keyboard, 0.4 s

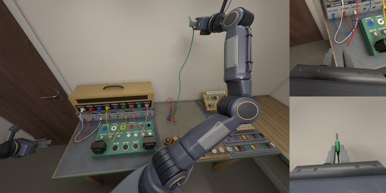R 262 48 649, -31 10 95, 95 0 31, 12. L -565 556 245, 14 80 58, 97 0 -24, 28. Base. Head -40 41. Camera 760, 0 66 75, 100 0 0

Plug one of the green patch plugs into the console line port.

R> x11
